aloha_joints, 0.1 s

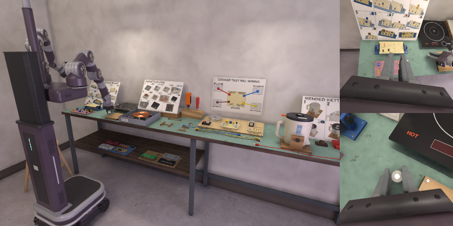R joints -19 61 69 21 126 15 37, 552 35 26, 50 40 -77, 64 -77 1, 27. L joints 39 -5 53 100 -87 -33 -134, 450 344 331, 70 -15 -70, -20 -98 1, 16. Torso joints 794. Base. Camera -838 -1312 575, 86 43 -29, 44 -90 -1
[0.675, -0.079, 0.933, 1.752, -1.514, -0.582, -2.332, 0.17, -0.340, 1.059, 1.201, 0.369, 2.196, 0.263, 0.650, 0.29, 0.794, 0.000, 0.000, 0.000]

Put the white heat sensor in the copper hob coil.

[0.675, -0.081, 0.933, 1.753, -1.514, -0.582, -2.332, 0.17, -0.316, 0.917, 1.276, 0.437, 2.183, 0.272, 0.656, 0.23, 0.794, 0.000, 0.000, 0.000]
